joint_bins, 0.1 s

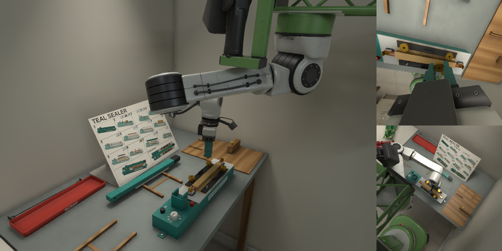R joints -55 85 113 131 -71 -75 -102, 604 -40 146, 1 -2 -100, 39 -92 2, 23. Torso joints 487. Base. Camera 208 762 617, 49 -79 -37, -84 -54 3

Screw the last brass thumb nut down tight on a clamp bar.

108 124 128 134 132 123 138 1 128 128 128 128
